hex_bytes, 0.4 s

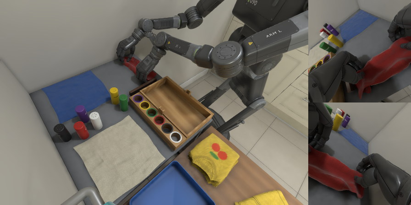R -119 582 766, -20 97 -17, -74 -26 -63, 20, tips 15 29 124, 21 65 125, 4 64 126, -12 63 122, -27 65 109. L -9 589 649, 1 99 16, 80 -10 59, 10, tips 15 -35 124, 21 -59 125, 4 -61 125, -13 -59 122, -27 -61 109. Base. Camera 608, 6 78 62, 100 -8 0

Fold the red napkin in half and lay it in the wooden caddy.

800800800800800800EED8018468078007AA8068007D38058007D88008057D78007FF825805800800800FFF83967274D7EF8D97B880D87B7D5800814800801812800800800800
